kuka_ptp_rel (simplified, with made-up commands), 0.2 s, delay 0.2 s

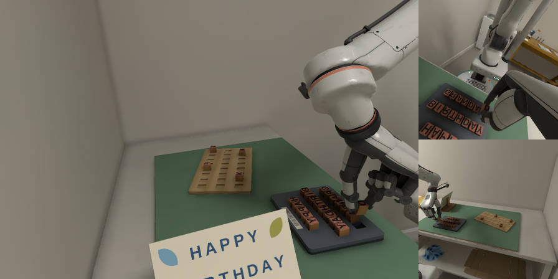R joints -9 16 96 -43 126 155, 468 35 85, 7 -18 -98, -99 12 -9, 6, tips 20 44 177, 22 82 179, 9 62 96, -14 57 85, -30 58 77. Torso joints 410. Base. Camera 890 456 431, -25 -91 -34, -95 30 -9

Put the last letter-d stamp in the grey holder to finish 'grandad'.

PTP_REL {A1 -0.05, A2 -0.26, A3 0.34, A4 0.26, A5 -0.64, A6 0.49}
GRIP(0.0)
SET_thumb({thumb_x -0.2, thumb_y -0.7, thumb_z 0.3})
SET_index({index_x -0.2, index_y 0.2, index_z 0.2})
SET_middle({middle_x 0.1, middle_y 1.3, middle_z -3.4})
SET_ring({ring_x -0.4, ring_y 0.4, ring_z -1.3})
SET_little({little_x -0.3, little_y 0.5, little_z -1.0})
